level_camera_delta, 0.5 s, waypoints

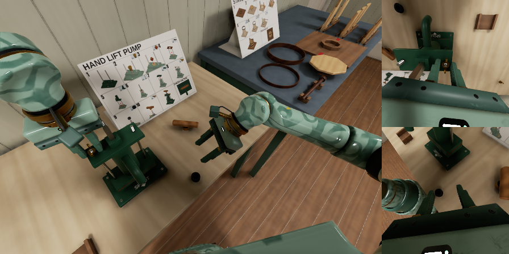R 37 468 271, -65 74 -16, -24 0 97, 54. L -235 343 202, 1 100 -1, -86 0 -51, 25. Base. Head -12 52. Camera 583, 0 79 62, 100 0 0

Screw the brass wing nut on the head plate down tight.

R500500500 L482477500500500500475 B500500500
